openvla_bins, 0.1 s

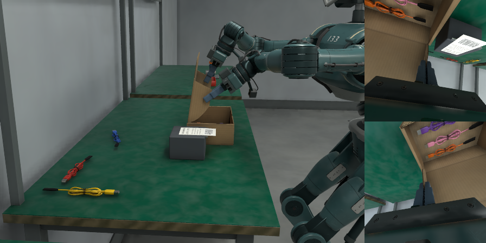R 98 -164 1528, -46 83 31, -17 26 -95, 2. L 85 -79 1316, -80 57 18, -2 28 -96, 2. Base. Camera 441, 0 -96 -27

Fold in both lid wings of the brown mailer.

133 132 128 129 126 141 0 132 132 129 130 123 140 0 128 128 128
